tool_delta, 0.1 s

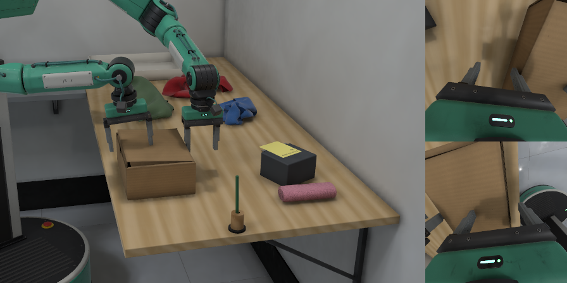R -213 652 1555, 10 99 3, -97 10 -24, 100. L -16 680 1610, 0 100 1, -97 0 -26, 71. Base. Camera 1523, 1 38 92, 100 -2 0

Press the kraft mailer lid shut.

R500502510490500500504 L500500500 B500500500
